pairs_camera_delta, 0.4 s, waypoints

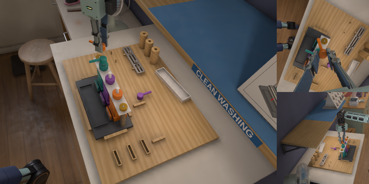R -126 -166 692, -9 62 78, 40 -70 59, 25. Base. Camera 671, 8 -62 -78

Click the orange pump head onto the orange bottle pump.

position x=+41 y=+83 z=-57 rotation rx=+2.0 ry=-19.5 rz=-24.7 grip=-9 | base forward=+0 left=+0 turn_left=+0.0
